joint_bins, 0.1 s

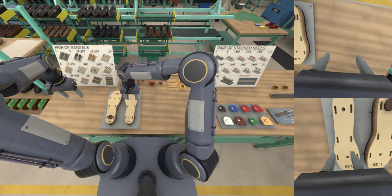R joints -33 48 16 85 -28 66 61, 408 102 82, -1 0 -100, 0 100 0, 42. L joints 10 9 -18 94 -16 68 -21, 382 439 147, 0 0 -100, -5 100 0, 76. Torso joints 505. Base. Head 0 56. Camera 44 2 626, 56 0 -83, 0 -100 0

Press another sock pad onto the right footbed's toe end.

136 127 126 126 127 129 118 98 128 128 128 128 128 128 128 175 128 128 128 128 128 128
